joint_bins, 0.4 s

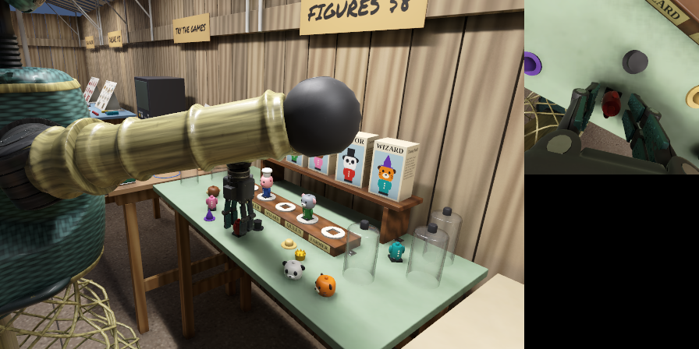R joints 111 47 61 132 92 71 62, 537 -137 37, -1 0 -100, 33 -94 0, 50. Torso joints 541. Base. Camera 94 -955 505, 51 80 -32, 85 -53 2

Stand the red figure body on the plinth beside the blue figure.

128 128 128 128 128 128 128 37 128 128 128 128
